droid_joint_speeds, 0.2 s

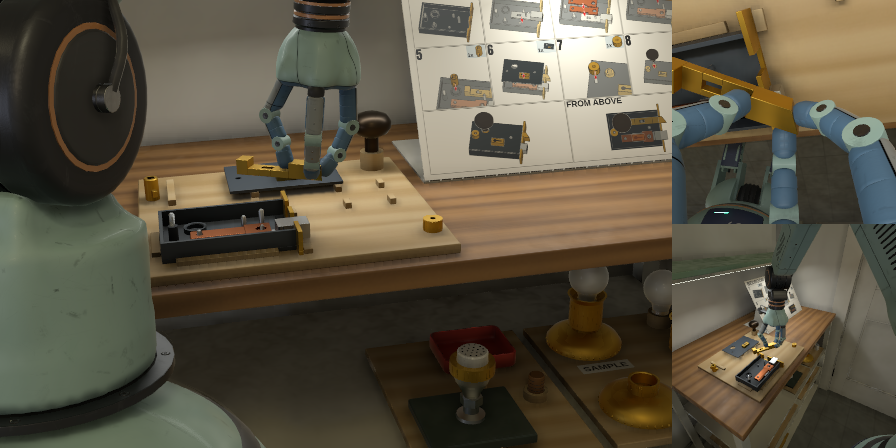R joints 14 29 102 9 46 94, 463 -95 97, -4 9 -99, -41 -91 -7, 23, tips 0 -34 147, 12 8 149, -8 5 148. Torso joints 274. Base. Camera -511 -247 424, 92 12 -38, 12 -99 -3

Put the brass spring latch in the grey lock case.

[-0.20, 0.34, -0.42, -0.11, 0.29, -1.39, 0.95, 0.000, 0.000, 0.000, 0.000, 0.000, 0.000, 0.000, 0.000, 0.000, 0.000, 0.000, 0.000, 0.00]
